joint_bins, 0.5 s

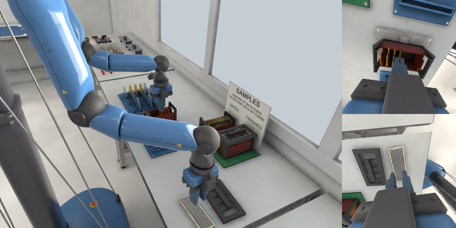R joints 36 6 82 0 -88 47, 396 -447 881, 0 0 -100, -99 -12 0, 20. L joints -21 13 75 0 -88 -69, 485 63 892, 0 0 -100, -100 0 0, 2. Torso joints 845. Base. Camera 122 -825 1478, 36 76 -54, 91 -41 2

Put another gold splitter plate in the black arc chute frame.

128 128 128 128 128 128 55 128 128 128 128 129 128 26 128 128 128 128
